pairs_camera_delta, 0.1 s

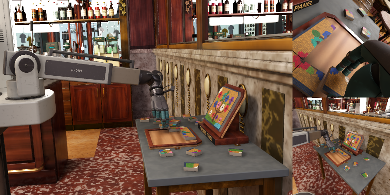R 83 124 1455, 5 98 19, 14 18 -97, 41, tips 15 17 122, 23 73 123, 6 73 123, -8 29 64, -17 31 57. Base. Camera 410, -4 -99 -16

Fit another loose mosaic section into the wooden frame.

position x=-2 y=+0 z=+10 rotation rx=+0.8 ry=+3.3 rz=+1.2 grip=-14 thumb thumb_x=+1 thumb_y=+19 thumb_z=-4 index index_x=-1 index_y=-10 index_z=-2 middle middle_x=-1 middle_y=-9 middle_z=-2 ring ring_x=+0 ring_y=+0 ring_z=-1 little little_x=+0 little_y=+0 little_z=+1 | base forward=+0 left=+0 turn_left=+0.0
